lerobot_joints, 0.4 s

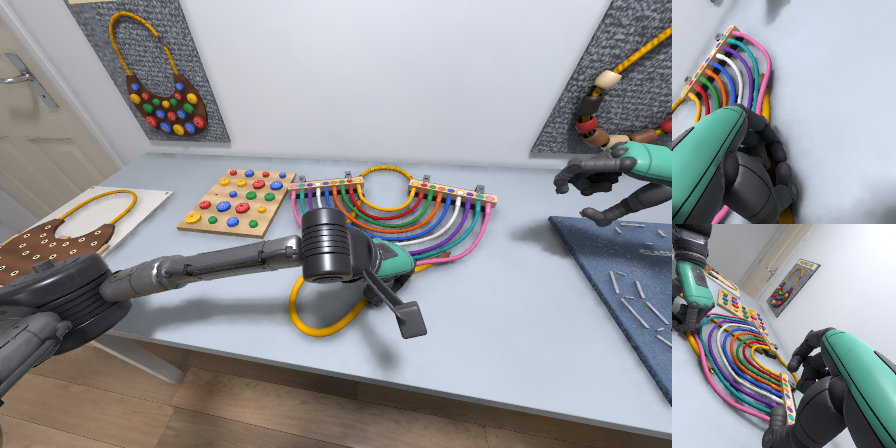R joints 47 52 -5 89 118 -81 -61, 559 -271 125, 18 53 -83, 23 79 56, 25, tips 16 20 106, 17 75 108, 7 44 74, -10 41 66, -22 39 59. L joints 74 38 -70 128 45 -76 40, 444 -16 -6, 0 1 -100, -74 67 0, 0, tips 18 -39 104, 19 -56 105, 6 -43 70, -10 -40 62, -21 -40 56. Torso joints 124. Base. Head 10 27. Camera 218 16 378, 70 16 -69, 17 -98 -5
{"right_j1.pos": 46.8, "right_j2.pos": 52.3, "right_j3.pos": -4.9, "right_j4.pos": 89.0, "right_j5.pos": 117.8, "right_j6.pos": -81.0, "right_j7.pos": -60.5, "right_grip.pos": 26, "right_thumb_x.pos": 16.4, "right_thumb_y.pos": 19.5, "right_thumb_z.pos": 106.2, "right_index_x.pos": 16.6, "right_index_y.pos": 74.6, "right_index_z.pos": 107.7, "right_middle_x.pos": 6.5, "right_middle_y.pos": 43.7, "right_middle_z.pos": 74.1, "right_ring_x.pos": -9.8, "right_ring_y.pos": 40.5, "right_ring_z.pos": 65.9, "right_little_x.pos": -21.7, "right_little_y.pos": 39.3, "right_little_z.pos": 59.2, "left_j1.pos": 74.3, "left_j2.pos": 37.9, "left_j3.pos": -69.9, "left_j4.pos": 127.7, "left_j5.pos": 44.9, "left_j6.pos": -75.8, "left_j7.pos": 40.2, "left_grip.pos": 0, "left_thumb_x.pos": 18.5, "left_thumb_y.pos": -38.5, "left_thumb_z.pos": 103.6, "left_index_x.pos": 19.3, "left_index_y.pos": -55.6, "left_index_z.pos": 105.1, "left_middle_x.pos": 6.4, "left_middle_y.pos": -43.5, "left_middle_z.pos": 70.2, "left_ring_x.pos": -9.7, "left_ring_y.pos": -40.3, "left_ring_z.pos": 62.0, "left_little_x.pos": -20.8, "left_little_y.pos": -39.7, "left_little_z.pos": 55.7, "t1.pos": 124.1, "forward.pos": 0.0, "left.pos": 0.0, "turn_left.pos": 0.0, "pan.pos": 10.2, "tilt.pos": 27.2}

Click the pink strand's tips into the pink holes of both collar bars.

{"right_j1.pos": 46.9, "right_j2.pos": 52.3, "right_j3.pos": -4.9, "right_j4.pos": 89.0, "right_j5.pos": 117.8, "right_j6.pos": -81.0, "right_j7.pos": -60.6, "right_grip.pos": 26, "right_thumb_x.pos": 16.3, "right_thumb_y.pos": 19.3, "right_thumb_z.pos": 106.2, "right_index_x.pos": 16.8, "right_index_y.pos": 74.1, "right_index_z.pos": 107.7, "right_middle_x.pos": 6.5, "right_middle_y.pos": 43.7, "right_middle_z.pos": 73.7, "right_ring_x.pos": -9.9, "right_ring_y.pos": 40.5, "right_ring_z.pos": 65.9, "right_little_x.pos": -21.2, "right_little_y.pos": 39.1, "right_little_z.pos": 58.8, "left_j1.pos": 74.4, "left_j2.pos": 38.7, "left_j3.pos": -69.2, "left_j4.pos": 126.5, "left_j5.pos": 46.0, "left_j6.pos": -74.6, "left_j7.pos": 38.6, "left_grip.pos": 0, "left_thumb_x.pos": 18.3, "left_thumb_y.pos": -37.3, "left_thumb_z.pos": 105.5, "left_index_x.pos": 18.3, "left_index_y.pos": -56.6, "left_index_z.pos": 107.1, "left_middle_x.pos": 6.6, "left_middle_y.pos": -43.5, "left_middle_z.pos": 67.3, "left_ring_x.pos": -9.7, "left_ring_y.pos": -40.3, "left_ring_z.pos": 59.0, "left_little_x.pos": -20.8, "left_little_y.pos": -40.4, "left_little_z.pos": 53.9, "t1.pos": 124.1, "forward.pos": -0.1, "left.pos": 0.0, "turn_left.pos": 0.0, "pan.pos": 10.3, "tilt.pos": 27.2}
